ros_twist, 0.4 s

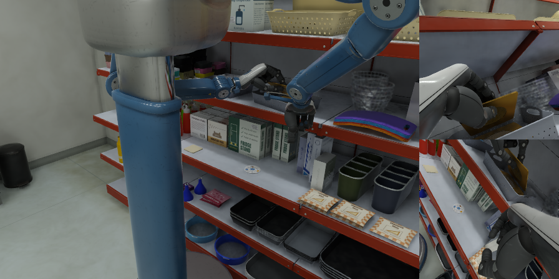R 287 -349 312, 0 -1 -100, 88 47 -1, 15, tips 24 41 155, 25 92 156, 9 62 105, -14 57 94, -30 56 85. L 504 -162 457, 64 -61 -46, -49 13 -86, 0, tips 21 -56 175, 33 -74 178, 9 -74 177, -14 -61 79, -31 -59 72. Camera -749 -886 809, 67 63 -40, 68 -73 -1

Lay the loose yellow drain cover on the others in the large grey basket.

right_twist: {linear: {x: -0.002, y: 0.001, z: 0.000}, angular: {x: 0.00, y: 0.00, z: 0.00}}
right_gripper: {position: 0.015}
right_thumb: {thumb_x: 0.000, thumb_y: 0.000, thumb_z: 0.000}
right_index: {index_x: 0.000, index_y: 0.000, index_z: 0.000}
right_middle: {middle_x: 0.000, middle_y: 0.000, middle_z: 0.000}
right_ring: {ring_x: 0.000, ring_y: 0.000, ring_z: 0.000}
right_little: {little_x: 0.000, little_y: 0.000, little_z: 0.000}
left_twist: {linear: {x: 0.003, y: -0.002, z: -0.027}, angular: {x: 0.18, y: 0.20, z: -0.06}}
left_gripper: {position: 0.000}
left_thumb: {thumb_x: 0.000, thumb_y: 0.000, thumb_z: 0.000}
left_index: {index_x: 0.000, index_y: 0.000, index_z: 0.000}
left_middle: {middle_x: 0.000, middle_y: 0.000, middle_z: 0.000}
left_ring: {ring_x: 0.000, ring_y: 0.000, ring_z: 0.000}
left_little: {little_x: 0.000, little_y: 0.000, little_z: 0.000}
